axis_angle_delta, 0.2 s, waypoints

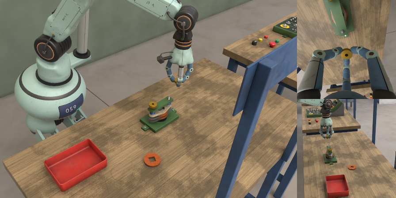R 494 178 153, 0 0 -100, -60 80 0, 24, tips 0 -20 146, 18 10 147, -17 10 146. Base. Camera 971 -649 791, -47 63 -61, 78 62 5

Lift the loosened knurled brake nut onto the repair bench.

position: 0.2 2.1 0.0; rotation: 0.02 0.00 -1.00 26.0; gripper: 0.9; thumb: 0.0 1.0 -0.5; index: -1.4 -0.8 -0.7; middle: 1.4 -0.8 -0.7
base: 0.0 0.0 0.0
